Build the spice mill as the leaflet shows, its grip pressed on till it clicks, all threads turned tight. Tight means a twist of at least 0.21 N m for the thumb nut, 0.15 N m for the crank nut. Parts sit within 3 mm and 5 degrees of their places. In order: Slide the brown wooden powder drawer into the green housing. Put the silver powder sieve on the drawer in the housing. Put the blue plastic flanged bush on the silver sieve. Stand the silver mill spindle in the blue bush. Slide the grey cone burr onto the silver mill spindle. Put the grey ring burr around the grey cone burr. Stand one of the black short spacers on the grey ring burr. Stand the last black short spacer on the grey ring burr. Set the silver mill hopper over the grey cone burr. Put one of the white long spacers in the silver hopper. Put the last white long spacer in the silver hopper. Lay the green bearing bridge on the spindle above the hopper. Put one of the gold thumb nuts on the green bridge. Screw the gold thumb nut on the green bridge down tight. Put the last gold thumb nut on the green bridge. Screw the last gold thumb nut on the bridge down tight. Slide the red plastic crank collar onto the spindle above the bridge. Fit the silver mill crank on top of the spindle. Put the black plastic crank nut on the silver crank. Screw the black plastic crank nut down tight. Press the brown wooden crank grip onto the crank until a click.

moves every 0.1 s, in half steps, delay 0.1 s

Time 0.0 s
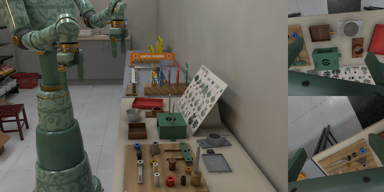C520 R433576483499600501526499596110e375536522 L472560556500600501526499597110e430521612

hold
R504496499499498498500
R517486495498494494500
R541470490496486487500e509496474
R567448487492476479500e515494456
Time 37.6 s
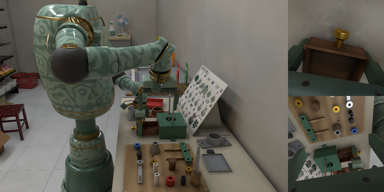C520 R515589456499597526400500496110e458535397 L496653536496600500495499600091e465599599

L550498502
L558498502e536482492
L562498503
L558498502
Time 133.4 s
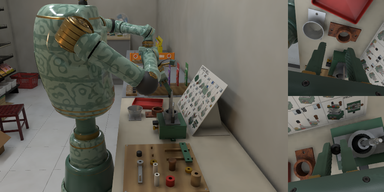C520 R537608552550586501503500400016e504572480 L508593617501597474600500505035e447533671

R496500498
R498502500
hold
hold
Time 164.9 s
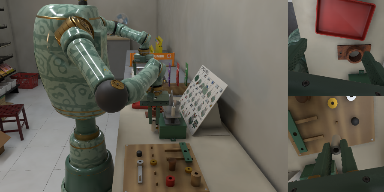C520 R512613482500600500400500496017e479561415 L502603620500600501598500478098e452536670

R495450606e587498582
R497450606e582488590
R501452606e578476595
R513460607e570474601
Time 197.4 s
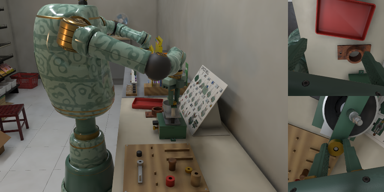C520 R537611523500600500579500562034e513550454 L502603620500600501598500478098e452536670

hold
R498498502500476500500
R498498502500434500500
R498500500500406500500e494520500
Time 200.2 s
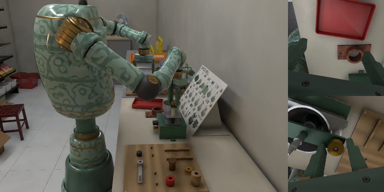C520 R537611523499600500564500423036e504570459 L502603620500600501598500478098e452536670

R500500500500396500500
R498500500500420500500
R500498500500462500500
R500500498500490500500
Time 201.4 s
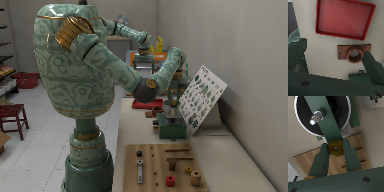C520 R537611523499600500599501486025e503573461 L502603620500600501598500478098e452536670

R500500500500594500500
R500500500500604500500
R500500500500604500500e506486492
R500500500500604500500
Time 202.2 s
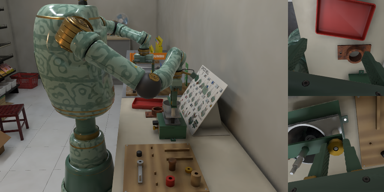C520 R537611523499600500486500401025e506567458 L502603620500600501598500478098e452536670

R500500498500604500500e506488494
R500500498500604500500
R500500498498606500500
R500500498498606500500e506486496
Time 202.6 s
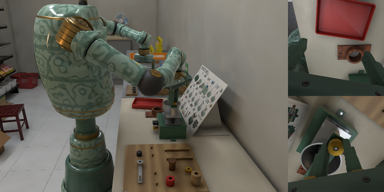C520 R537611523500600501426500432025e507565456 L502603620500600501598500478098e452536670

R500500498500604500500
R500500498500604500500
R500500498500604500500
R500500498500604500500e506488498
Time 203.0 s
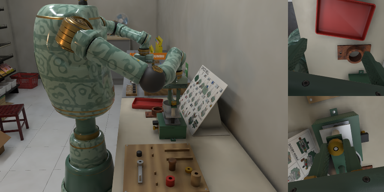C520 R537611523500600501401500514025e509560455 L502603620500600501598500478098e452536670

R500500498500604500500
R498500498500604500500
R498500498500604500500
R498498498500604500500e504488498
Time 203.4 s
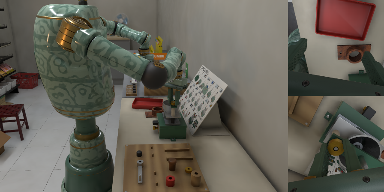C520 R537611523500600501440500580025e511557455 L502603620500600501598500478098e452536670

R498498498500604500500
R498498498500604500500
R498498498500604500500
R498498498500604500500
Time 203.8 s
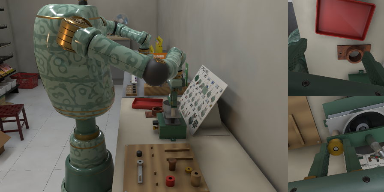C520 R537611523501600500505500600025e511555454 L502603620500600501598500478098e452536670

R498498498500604500500e504488500
R498498498500604500500
R498498498500582500500
R498498498500540500500
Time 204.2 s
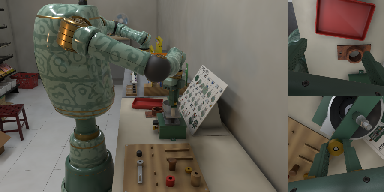C520 R537611523501600500576500565025e513551454 L502603620500600501598500478098e452536670

hold
hold
R498498500500500500511
hold
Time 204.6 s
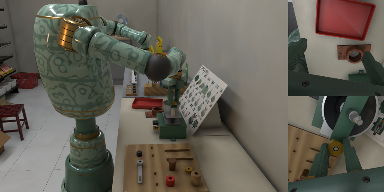C520 R537611523501600500579500561030e513550454 L502603620500600501598500478098e452536670

hold
R500500500500498500500
R500500500500492500500
R498500500500456500500
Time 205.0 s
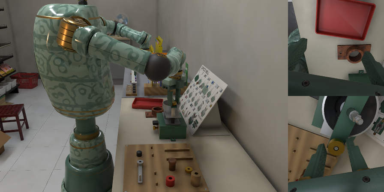C520 R537611523501600500578500563036e513550454 L502603620500600501598500478098e452536670

R498498500500416500500
R500498500500398500500e494520502
R500500500500396500500
R498500500500396500500
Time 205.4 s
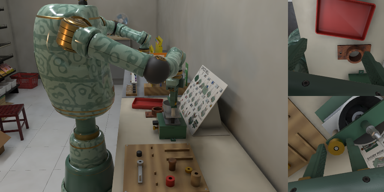C520 R537611523500600500520500598036e512554454 L502603620500600501598500478098e452536670

R500498500500396500500
R500500500500396500500
R500500500500396500500e494518504
R498500500498396500500
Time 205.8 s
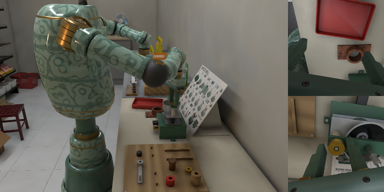C520 R537611523500600501444500583036e511557454 L502603620500600501598500478098e452536670

R498500500498396500500
R500498500500396500500
R500500500500396500500e492518504
R498500500500396500500
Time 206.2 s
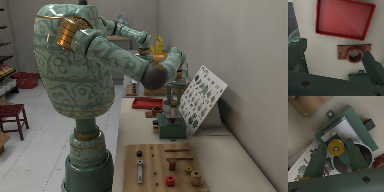C520 R537611523500600500404500529036e510559455 L502603620500600501598500478098e452536670

R498500500500396500500
R500498500500396500500
R500500498500396500500e492518506
R498500500500398500500
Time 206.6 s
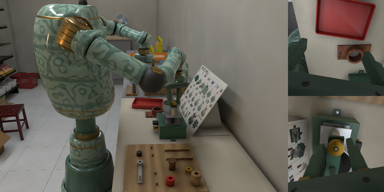C520 R537611523500600500412500453036e508562456 L502603620500600501598500478098e452536670

R498498500500396500500
R500498500500396500500
R500500500500396500500e492518508
R500500500500396500500
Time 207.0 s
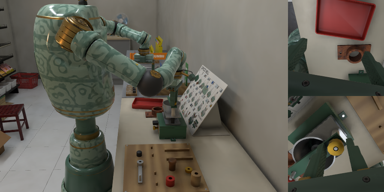C520 R537611523499600500471500404036e507565457 L502603620500600501598500478098e452536670

R498500500500396500500
R500498500500396500500
R500500500500396500500e488520507
R500500500500396500500
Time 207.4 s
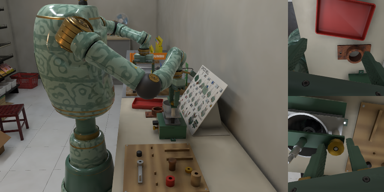C520 R537611523499600500556500417036e505570459 L502603620500600501598500478098e452536670

R498500500500398500500
R500498500500398500500
R500500500502402500500e488518509
R498500498500438500500
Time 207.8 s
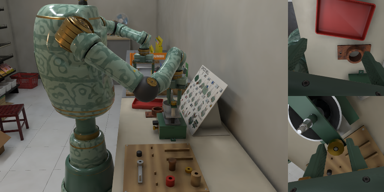C520 R537611523499600500598501478036e503573461 L502603620500600501598500478098e452536670

hold
R500498500500498500500
hold
R500500500
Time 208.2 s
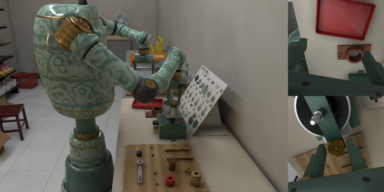C520 R537611523499600500599501488036e502573461 L502603620500600501598500478098e452536670

R500500500500500500464
hold
hold
hold
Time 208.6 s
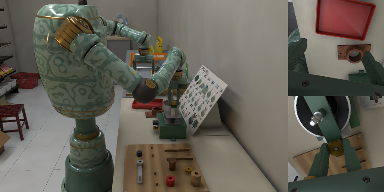C520 R537611523499600500599501488025e502573461 L502603620500600501598500478098e452536670

R500500498500508500500
R500500498500544500500
R500500498500584500500
R500502500500602500500e506490492
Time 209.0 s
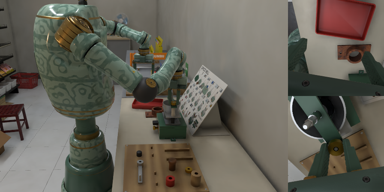C520 R537611523499600500590501457025e503572460 L502603620500600501598500478098e452536670

R500502500500604500500
R500502500500604500500
R500502498498604500500e506488492
R500502498498604500500
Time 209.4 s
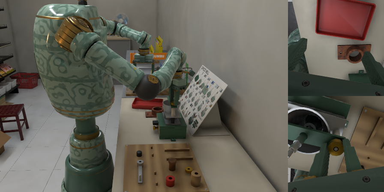C520 R537611523499600500534501406025e505569459 L502603620500600501598500478098e452536670

R500502498498604500500
R500502500500604500500
R500502500498604500500e506490494
R500502500498604500500
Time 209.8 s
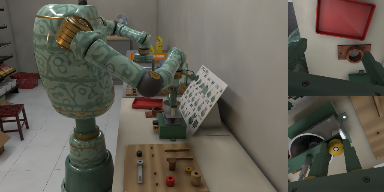C520 R537611523499600501466500406025e506566457 L502603620500600501598500478098e452536670

R500502500498604500500
R500502498500604500500e504488496
R500502498500606500500
R500502500498604500500
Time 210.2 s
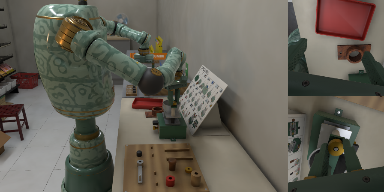C520 R537611523500600501406500467025e508563456 L502603620500600501598500478098e452536670

R500502500498604500500
R500500500500604500500e504490496
R500500500500604500500
R500500498500604500500
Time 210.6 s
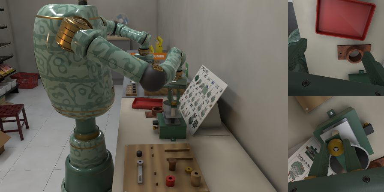C520 R537611523500600500410500543025e509560455 L502603620500600501598500478098e452536670

R500500498500604500500
R500500498500604500500e504490498
R500500498500604500500
R500500498500604500500
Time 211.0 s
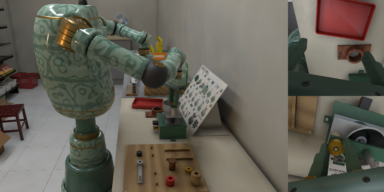C520 R537611523500600500466500594025e511556455 L502603620500600501598500478098e452536670

R500500498500604500500
R500500498500604500500
R500500498500604500500e504490500
R500500498500604500500
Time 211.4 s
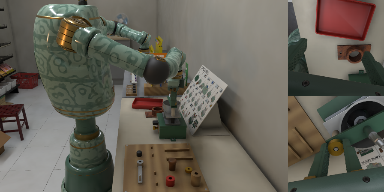C520 R537611523500600500543500590025e512553454 L502603620500600501598500478098e452536670

R500500498500596500500
R500500498500562500500
hold
hold
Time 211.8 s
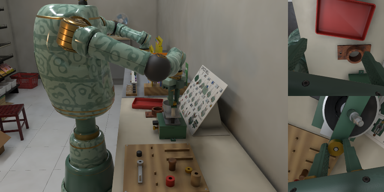C520 R537611523500600500579500561025e513551454 L502603620500600501598500478098e452536670

hold
R500500498500500500511
hold
hold
R498500500500498500500
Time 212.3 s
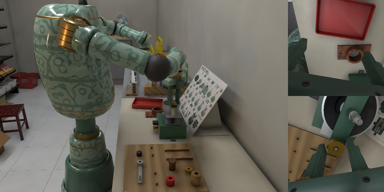C520 R537611522500600500579500561036e513551454 L502603620500600501598500478098e452536670

R498500502500474500500
R500498502500434500500
R500498500500406500500
R500500498500398500500e492520500
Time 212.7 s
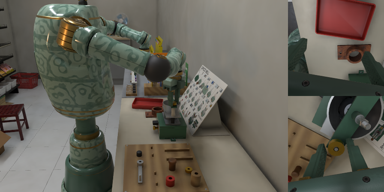C520 R537611523500600500556500583036e512552454 L502603620500600501598500478098e452536670

R498500500500396500500
R498498500500396500500
R498500500500396500500
R500500500500396500500
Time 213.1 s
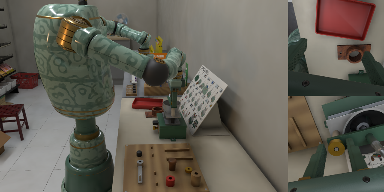C520 R537611523500600500481500598036e511556454 L502603620500600501598500478098e452536670

R500500500500396500500e494520504
R500498500500396500500
R498498500500396500500
R498500500500396500500
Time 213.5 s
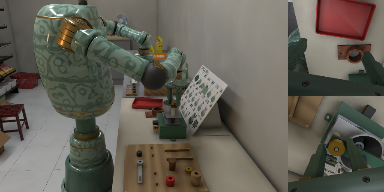C520 R537611523500600500423500564036e510559455 L502603620500600501598500478098e452536670

R500500500500396500500
R500500500500396500500e492518506
R500500500500396500500
R500500500500396500500
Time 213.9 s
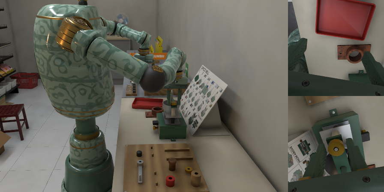C520 R537612523499600500402500481036e508562456 L502603620500600501598500478098e452536670

R498498500500396500500
R498498500500396498500e492518506
R500500500500396500500
R500500500500396500500
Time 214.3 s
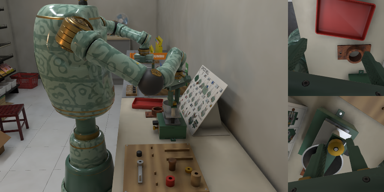C520 R537611523500600500437500423036e507565457 L502603620500600501598500478098e452536670

R500500500500396500500
R498500500500396500500e490518508
R500498498500396500500
R498500500500396500500
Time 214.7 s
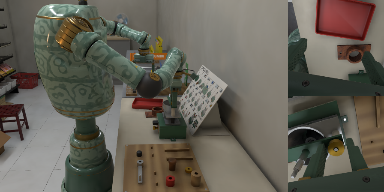C520 R537612523499600500510500400036e506568458 L502603620500600501598500478098e452536670

R500500500500420500500
R500498500500462500500
hold
hold
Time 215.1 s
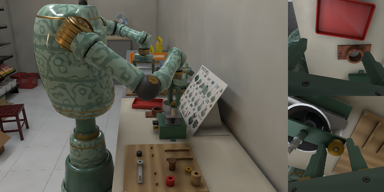C520 R537611523499600500561500421036e505570459 L502603620500600501598500478098e452536670

R498500498500500500500
hold
R500500500
R500500500500500500464
hold
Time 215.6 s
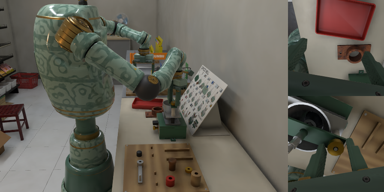C520 R537612523499600500562500421028e505570459 L502603620500600501598500478098e452536670

hold
hold
R500500500500524498500
R500500500500568498500e502496496
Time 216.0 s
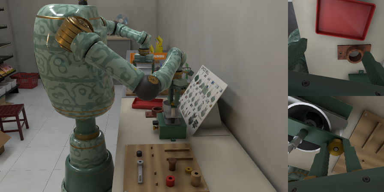C520 R537612523499600500560500420025e505570459 L502603620500600501598500478098e452536670

R500500500500598500500
R500502500500606500500
R500502500500606500500e504488494
R500502498500606500500
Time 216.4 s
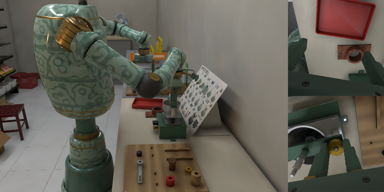C520 R537612523499600500493500400025e506567458 L502603620500600501598500478098e452536670

R500502498500606500500
R500502498500608500500e506490494
R500500498500606500500
R500500500500606500500
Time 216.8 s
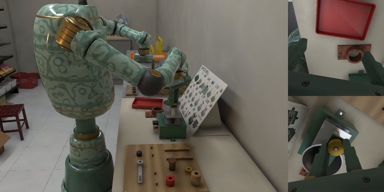C520 R537612523499600500423500436025e507565457 L502603620500600501598500478098e452536670

R500500498500606500500
R500500498500608500500e504490496
R500500498498608500500
R500500498498606500500
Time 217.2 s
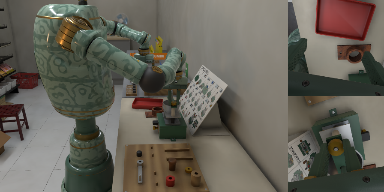C520 R537612523500600501402500521025e509561455 L502603620500600501598500478098e452536670

R500500498500606500500
R500500498500606500500e506488498
R500500498500608500500
R500500498500608500500
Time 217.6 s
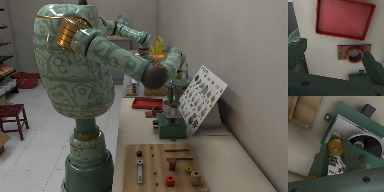C520 R537612523500600500447500585025e510557455 L502603620500600501598500478098e452536670

R500500498500608500500
R500500498500606500500e504490500
R500500498498582500500
R500500498498542500500
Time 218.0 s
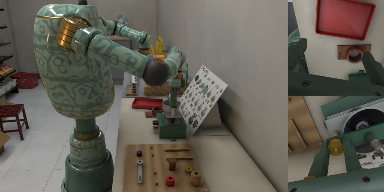C520 R537612523500600500516500599025e511555454 L502603620500600501598500478098e452536670

hold
hold
R500500498500502500513
hold
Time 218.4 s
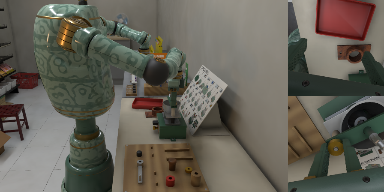C520 R537612523500600500521500598030e512554454 L502603620500600501598500478098e452536670

hold
hold
R498496502
R498480500500488500500
